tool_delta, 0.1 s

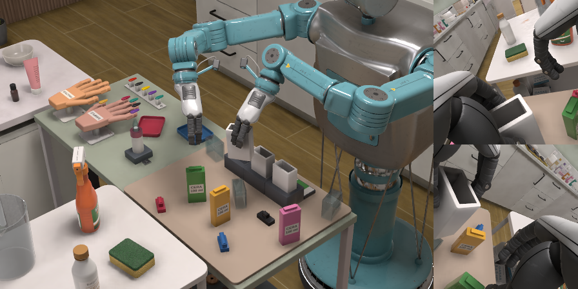R -89 1058 1561, 0 100 0, 8 0 -100, 37, tips 15 21 124, 21 73 125, 4 73 125. L 27 1055 1538, -25 96 9, 37 1 93, 29, tips 15 -24 124, 21 -68 125, 4 -69 125. Base. Camera 1279, -2 57 82, 100 3 0

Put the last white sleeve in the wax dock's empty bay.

R500500503500499499501t500500500i500500500m500500500 L518552504495499516485t502476493i500515495m500509497 B500500500
